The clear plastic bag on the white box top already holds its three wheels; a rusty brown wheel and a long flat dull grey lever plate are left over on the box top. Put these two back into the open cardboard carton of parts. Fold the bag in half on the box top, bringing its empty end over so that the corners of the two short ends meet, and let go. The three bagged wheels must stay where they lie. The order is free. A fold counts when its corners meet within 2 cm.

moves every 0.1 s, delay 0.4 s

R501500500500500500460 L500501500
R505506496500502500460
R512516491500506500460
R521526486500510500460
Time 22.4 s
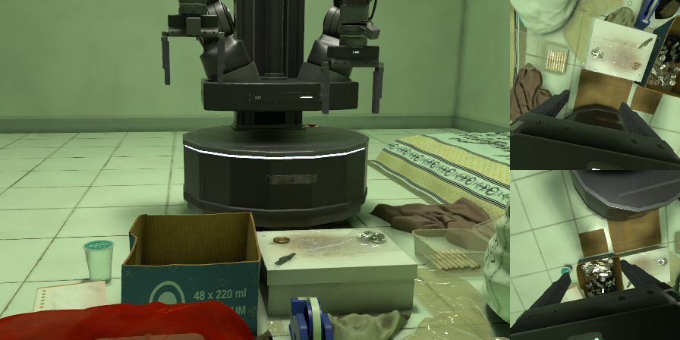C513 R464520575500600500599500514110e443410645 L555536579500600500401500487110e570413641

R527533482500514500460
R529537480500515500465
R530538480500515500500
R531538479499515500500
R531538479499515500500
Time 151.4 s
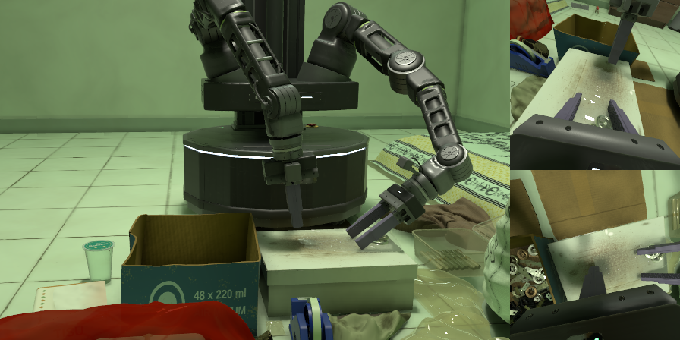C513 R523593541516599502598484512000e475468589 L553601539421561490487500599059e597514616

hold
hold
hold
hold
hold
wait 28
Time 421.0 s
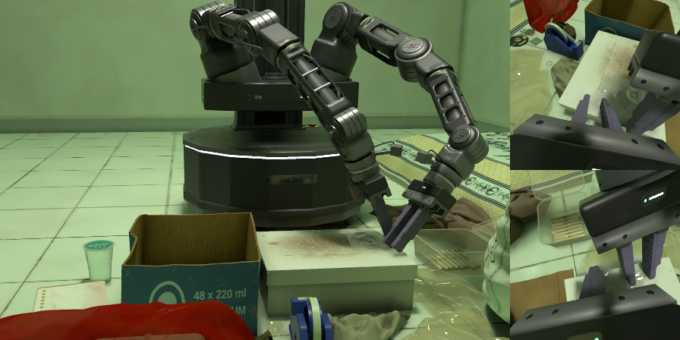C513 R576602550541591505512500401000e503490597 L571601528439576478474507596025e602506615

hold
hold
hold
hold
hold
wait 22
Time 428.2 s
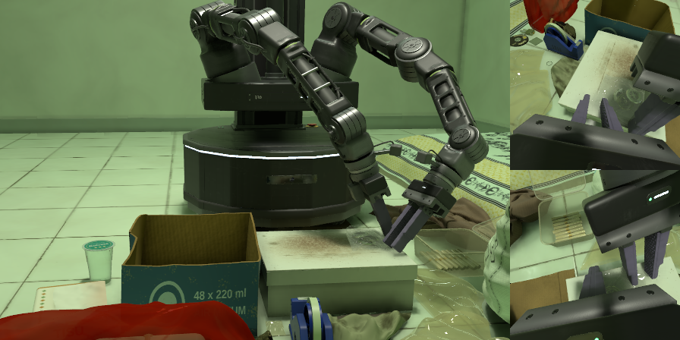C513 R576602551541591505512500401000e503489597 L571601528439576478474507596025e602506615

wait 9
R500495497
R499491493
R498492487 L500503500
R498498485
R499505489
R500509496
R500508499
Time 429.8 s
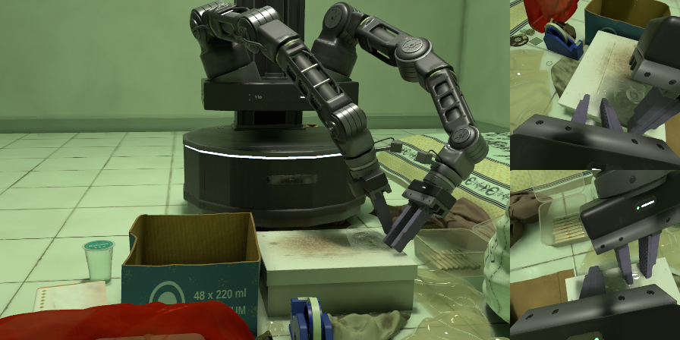C513 R576600549541591505512500401000e503488596 L571601528439576478474507596025e602506615

R500506499
hold
hold
hold
hold
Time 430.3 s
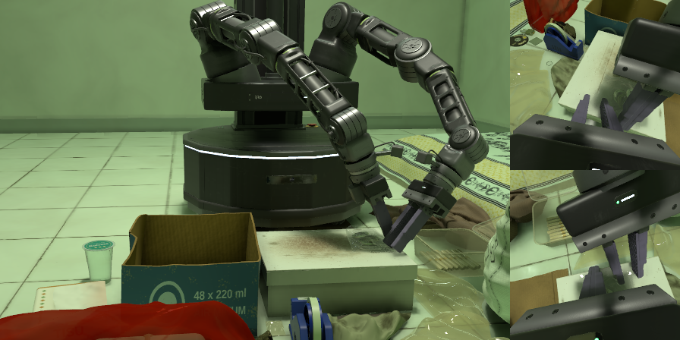C513 R575602545541591505512500401000e503495598 L571601528439576478474506596025e602506615

hold
hold
hold
hold
hold
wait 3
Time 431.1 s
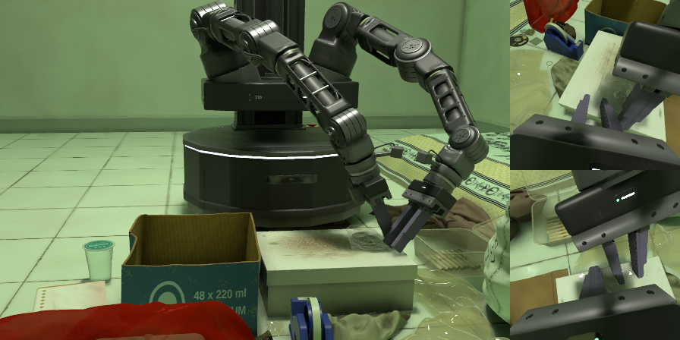C513 R575602545541591505512500401000e503496598 L571601528439576478474506596025e602506615

hold
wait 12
R500502503
R500502505
R500502506
R500502507
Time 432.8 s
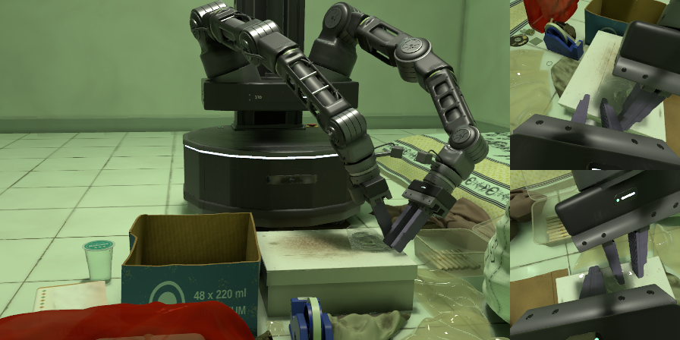C513 R575602545541591505512500401000e503496598 L571601528439576478474506596025e602506615

R500502507
R500502507
R500502507
R500502507
hold
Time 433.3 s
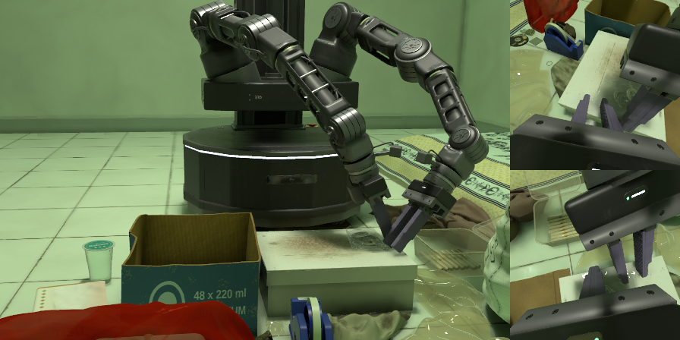C513 R575602547541591505512499401000e503493597 L571601528439576478474506596025e602506615

hold
hold
hold
hold
hold
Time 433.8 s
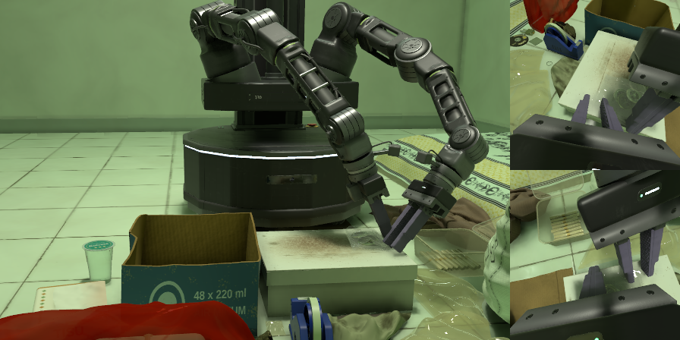C513 R575602550541591505512500401000e502490596 L571601528439576478474506596025e602506615

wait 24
R502502502 L502503501
R503502504 L503502503
R504502504 L504502503
R504502504 L505502503
R503502504 L505502503
R503502504 L505502503
R503502504 L505502503
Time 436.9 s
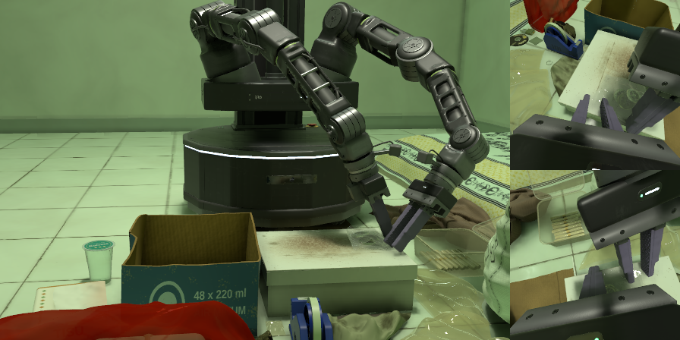C513 R576602550541591505512500401000e503489597 L572601529439576478474506596025e603506615

R503502504 L504502503
R502502503 L503502502
hold
hold
hold
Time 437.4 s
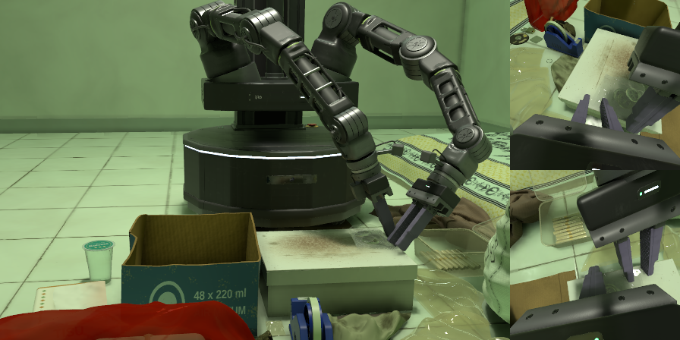C513 R578602552541591505512500401000e504489597 L574601531439576478474507596025e605505616

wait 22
R500499501
R500495501
R500488499
R499484499500500499540
R495479498500500497540
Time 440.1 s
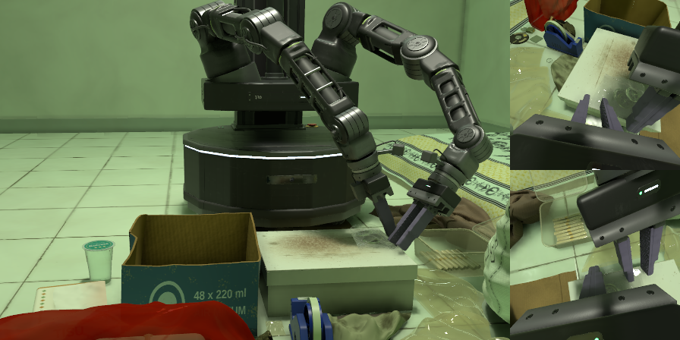C513 R578602552541591505512500401000e504489597 L575601531439576478474506596025e606504616

R489476496501501495540
R479475489501502493540
R470477485501503491540
R466478483501503490540
R466480483501503490540
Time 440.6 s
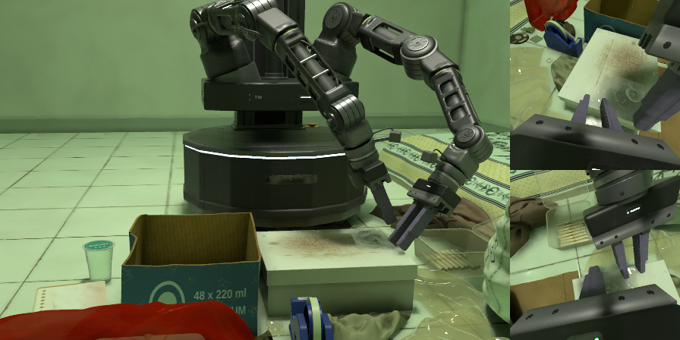C513 R576593552544590505512499401000e501481595 L575601531439576478474506596025e606504616

R472484486501502492533
R481489490501501494500
R491494495
hold
hold
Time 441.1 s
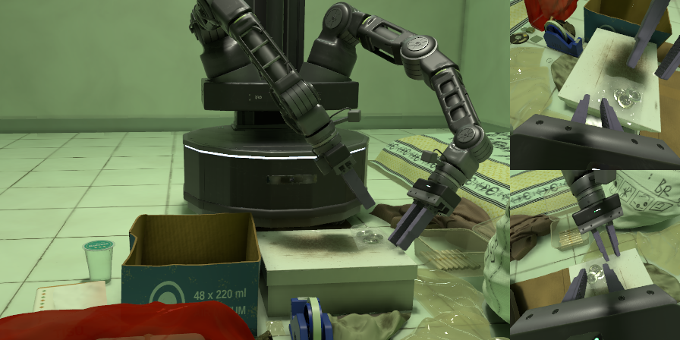C513 R560581543558581503506499400041e478472589 L575601531439576478474506596025e606504616

hold
hold
hold
hold
hold
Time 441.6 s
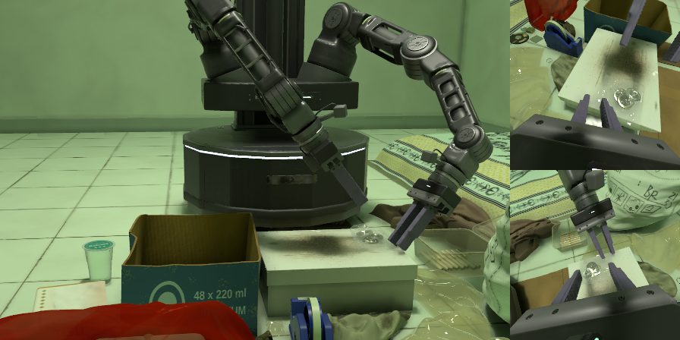C513 R556579542561579503506500400060e471472588 L575601531439576478474506596025e606504616

hold
hold
hold
hold
hold
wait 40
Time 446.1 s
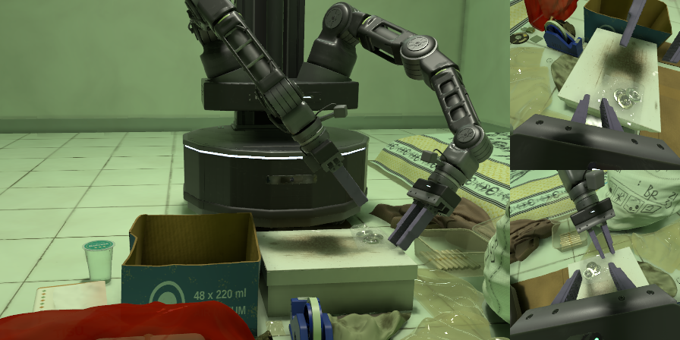C513 R556579542561579503506500400060e471472588 L575601531439576478474506596025e606504616

hold
hold
hold
hold
hold
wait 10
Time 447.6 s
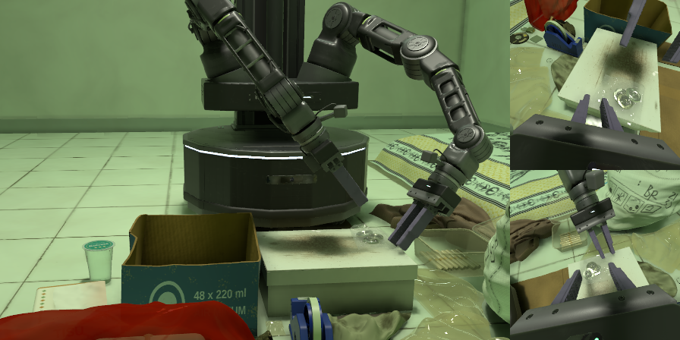C513 R556579542561579503506500400060e471472588 L575601531439576478474506596025e606504616

hold
hold
hold
hold
hold
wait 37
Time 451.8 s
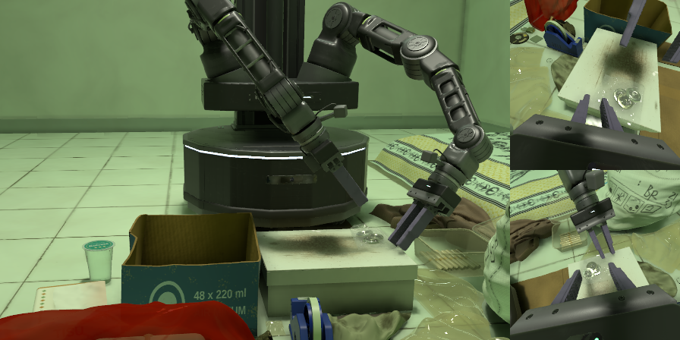C513 R556579542561579503506500400060e471472588 L575601531439576478474506596025e606504616

hold
hold
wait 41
R508505504500499503460
R517509508500498505460
R521511511500498506460
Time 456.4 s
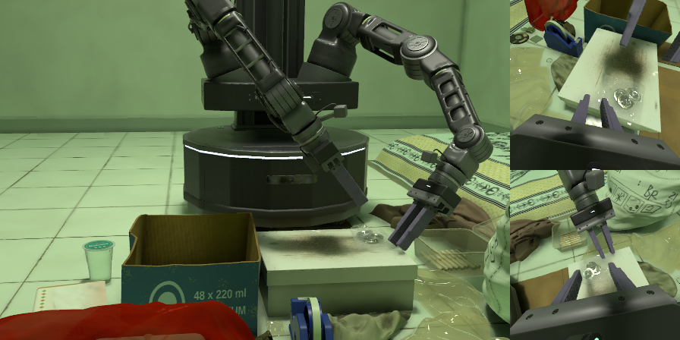C513 R556579542561579503506500400060e471472588 L575601531439576478474506596025e606504616

R522512511499498507500
R523512510499497507460
R522512510499497507460
R519513508499498507466
R516514505500499506500
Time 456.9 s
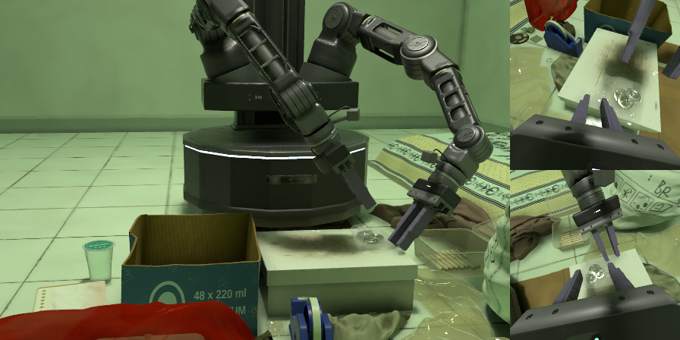C513 R562582545557582505508500400053e479472589 L575601531439576478474506596025e606504616

R513516502500500504500
R511517500499500504500
R510517499499500504500
R509516500499500503500
R506515500
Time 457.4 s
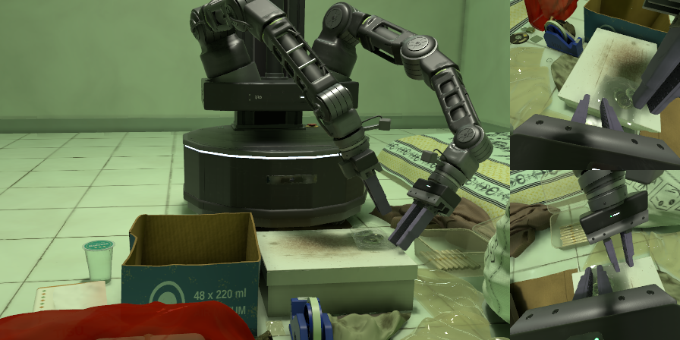C513 R573589549546589506512500401008e496476593 L575601531439576478474506596025e606504616

R503514499500500501500
R501512498
R500511499
R500509500
R500506500
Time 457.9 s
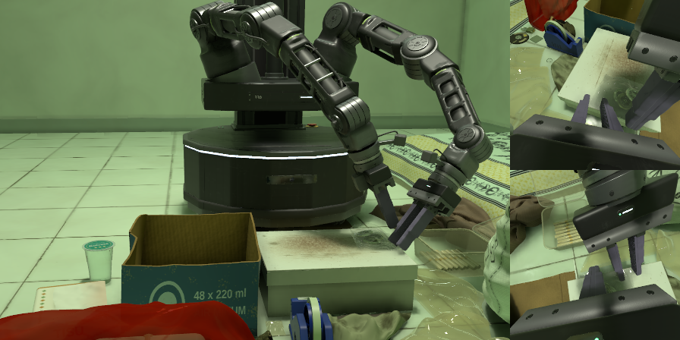C513 R578597550541591505513500401000e504487597 L575601531439576478474506596025e606504616

R500503499 L500500500
R500502500 L500497500
L500495497
L500494495
L498495493
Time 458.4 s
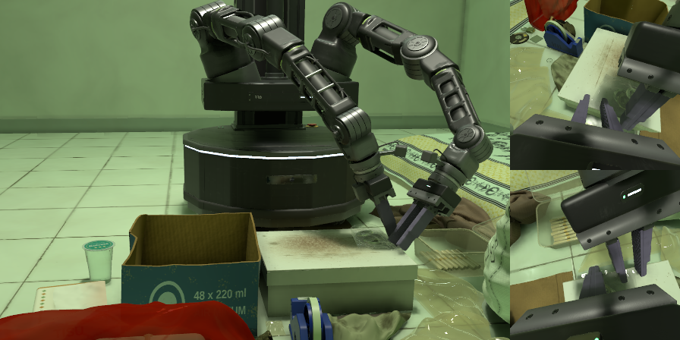C513 R578602549540591505513500401000e505493598 L575601531439576478474507596025e606504616

L498496492
L498498495
hold
hold
hold
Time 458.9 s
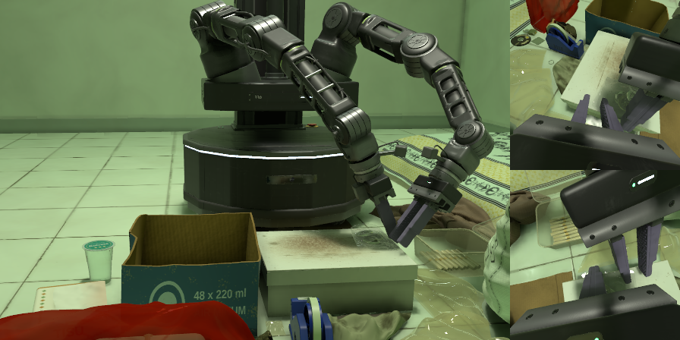C513 R578602549540591505512500401000e505493598 L574599529439577478474507596025e605503616

hold
hold
L501501499
hold
hold
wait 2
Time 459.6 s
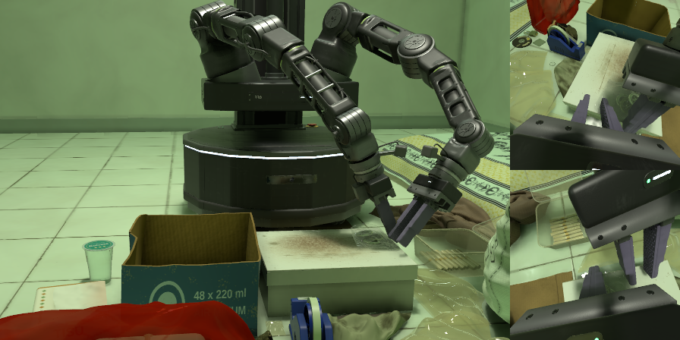C513 R578602549540591505512500401000e505493598 L574598528439577478474507596025e604504615

hold
L500501500
hold
hold
hold
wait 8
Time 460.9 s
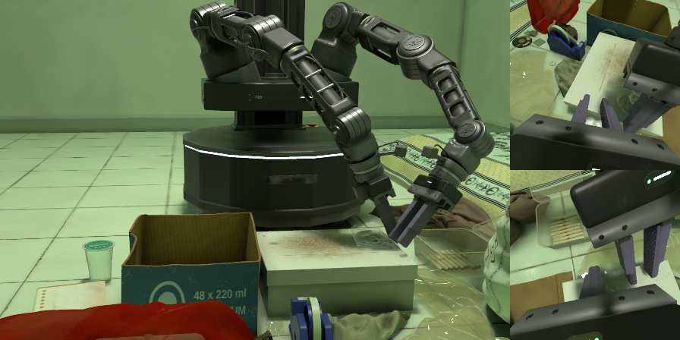C513 R578602549540591505512500401000e505493598 L574598528439577478474507596025e603504615

hold
hold
hold
hold
hold
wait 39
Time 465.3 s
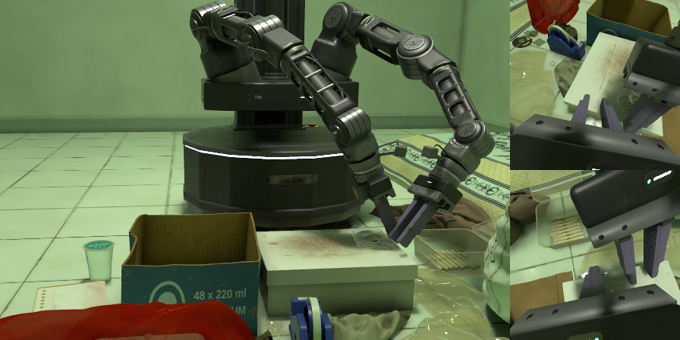C513 R578602549540591505512500401000e505493598 L574598528439577478474507596025e603504615

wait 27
L498503497
L497505495
L497506496
L499506498
L500507500
L500506500
R500502502 L500504500
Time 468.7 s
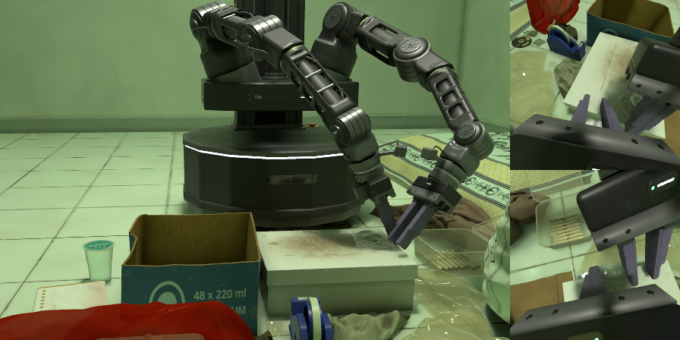C513 R578602549540591505512500401000e505493598 L573599527439576478474507596025e600506614

R500502503
R500502504
R500502505
R500502505
R500502505 L500504500
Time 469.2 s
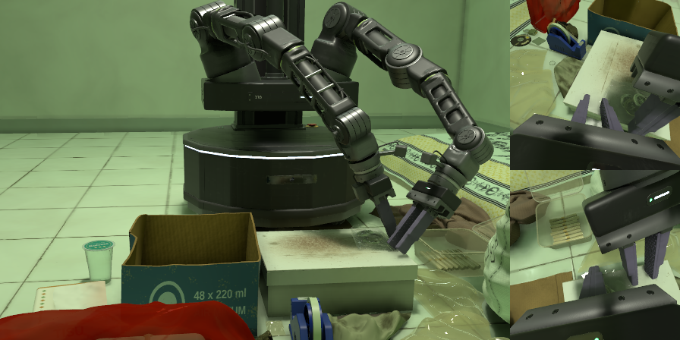C513 R578602549540591505512500401000e505493598 L573601526439576478474507596025e596510613

hold
hold
hold
hold
hold
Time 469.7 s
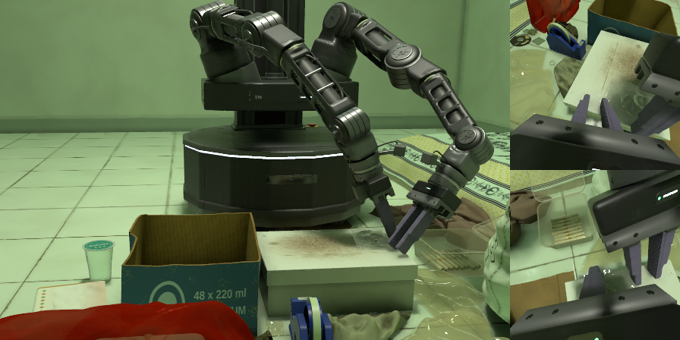C513 R578602551540591505512500401000e505491598 L573601526439576478474506596025e595510613

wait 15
R500502502500498500500 L501504500
R500502503500495500500 L503504501
R500502503501494500500 L504503501
R500502502501494500500 L505503501
R500502502500494500500 L505503501
R500502503500495500500 L505503501
R500502502500497501500
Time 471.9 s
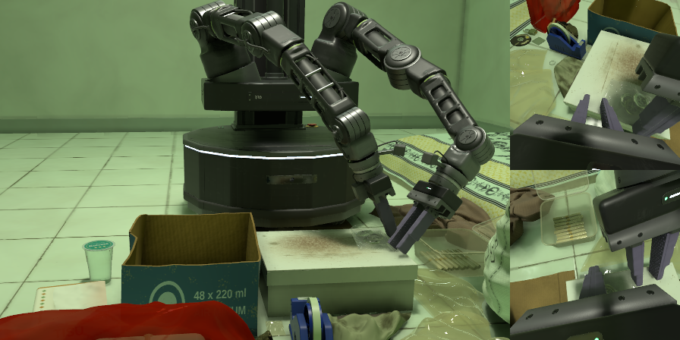C513 R578602551540591506517499401000e505491598 L574601526439576478474506596025e595511613

hold
R500502501501499500500
hold
hold
hold
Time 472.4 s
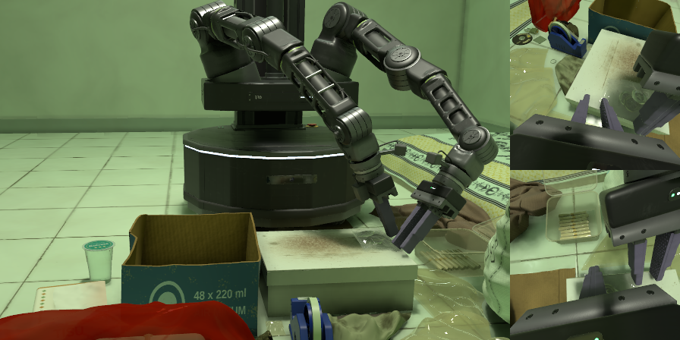C513 R578602552539591509525499403000e505494599 L576601527439576478474506596025e595511613

hold
R499499501 L502501500
R498496500 L504498501
R498494499 L504496501
R498493499 L504494501
R497493500 L504494502
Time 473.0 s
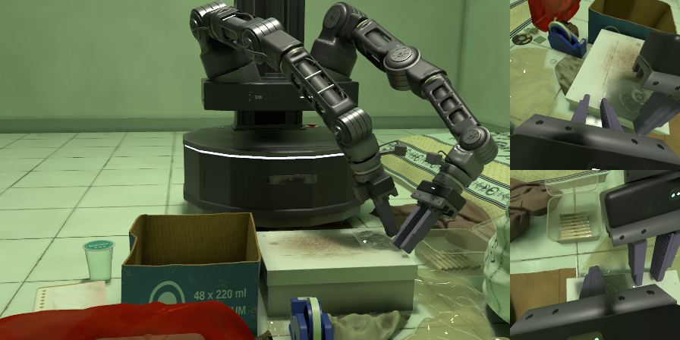C513 R578602552540591510525500403000e505495599 L576601527439576478474506596025e595511613

R497494500 L505494501
R498494499e494493497 L504494501
R498494499 L504494501
R498493498 L504494501
R498493500 L504494501
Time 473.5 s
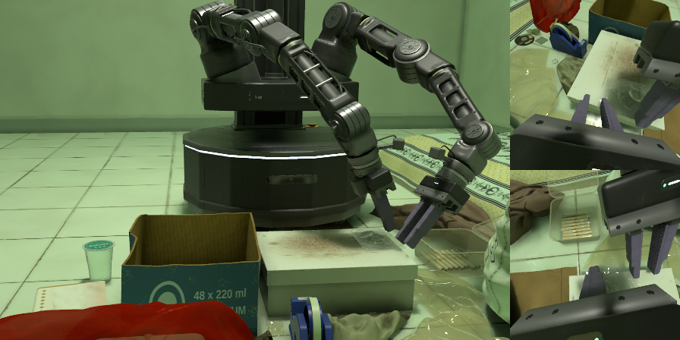C513 R577599552540591510525500403000e504490597 L578598528439577478474507596025e601507614

R498493500 L503492501
R497491500 L503488501
R494484500 L502481502
R489477500500501500540 L504476504500501499540
R481477495500504496540 L508479507502502494540
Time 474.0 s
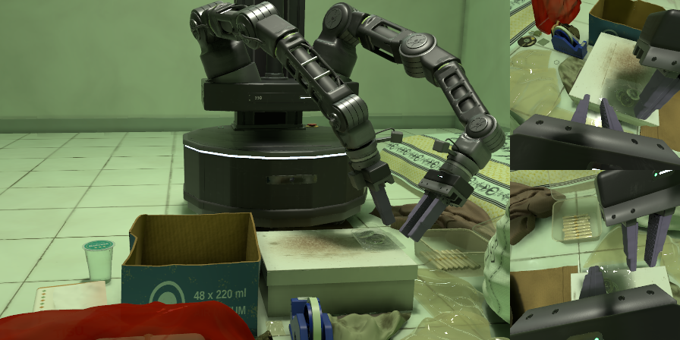C513 R576595551540591510525500403000e502486596 L580595528439577478474507596025e605503615

R474480488501507491540 L512486510504503488540
R468483483502509488540 L514489512505504485540
R467485482503510487540 L517490515506505484540
R471488484502509489540 L519490516506504484540
R478491488501506492540 L518490515506504484540e495472500
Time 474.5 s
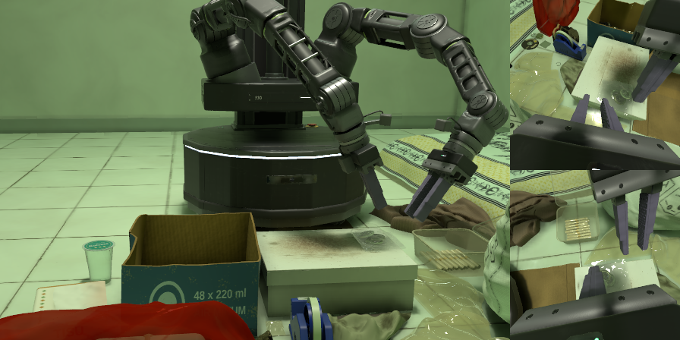C513 R569585550544589508521499402000e495474593 L583585531444581481476507597031e612491617

R488495493501503496540 L517490514505504485540e493475498
R497499498500501499540 L515491513505504487538
R501501500500500500540 L509494508503502492500
R500501500500500500540
R500500500500500500540 L501501500
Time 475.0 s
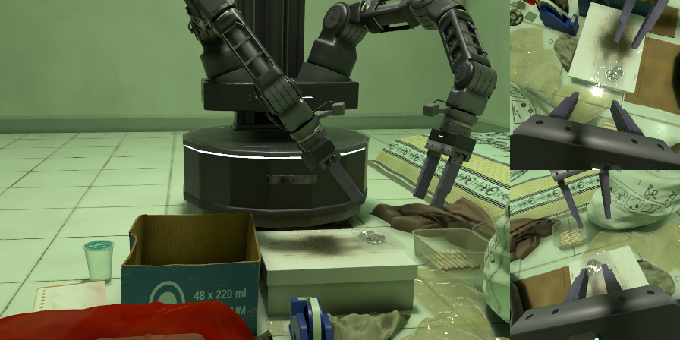C513 R554578541561579503506500400036e471470588 L592579539470595493485502599076e611473616

R500500500500500500540
R500500500500500500533
hold
hold
hold
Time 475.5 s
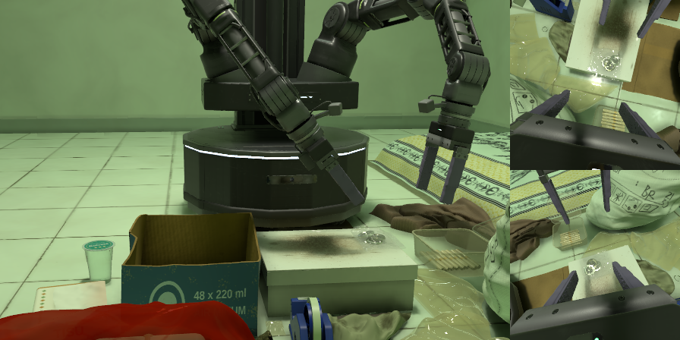C513 R554577541562579503506500400081e469470588 L595577542479598497487500599110e608466616

L500500500
hold
hold
hold
hold
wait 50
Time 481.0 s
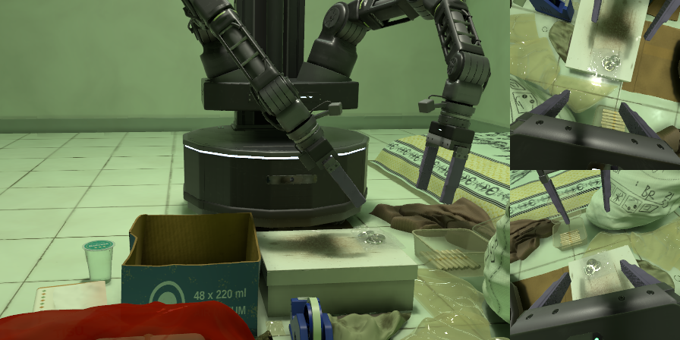C513 R554577541562579503506500400110e469470588 L595576541479598497487500599110e608467616

hold
hold
hold
hold
hold
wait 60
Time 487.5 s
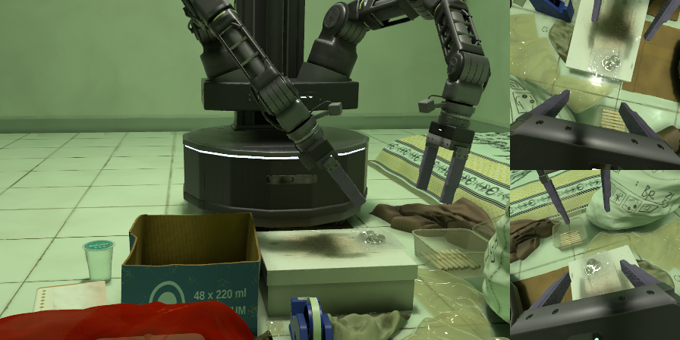C513 R554577541562579503506500400110e469470588 L595576541479598497487500599110e608467616

hold
hold
hold
hold
hold
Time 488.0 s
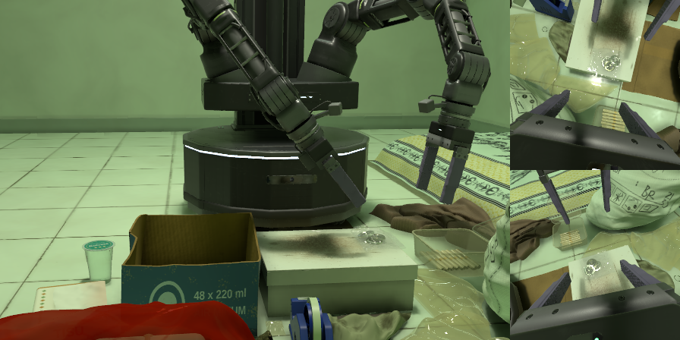C513 R554577541562579503506500400110e469470588 L595576541479598497487500599110e608467616

hold
hold
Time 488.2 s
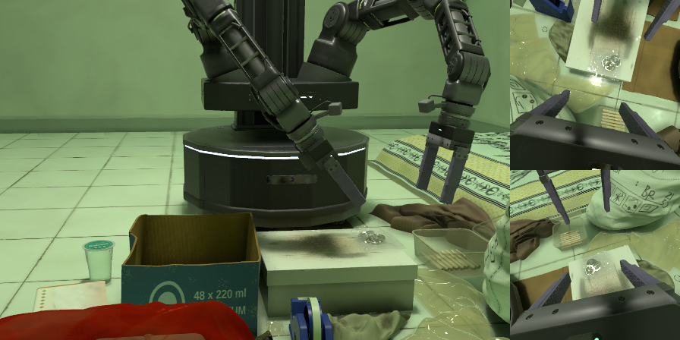C513 R554577541562579503506500400110e469470588 L595576541479598497487500599110e608467616

hold
hold
hold
hold
hold
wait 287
done
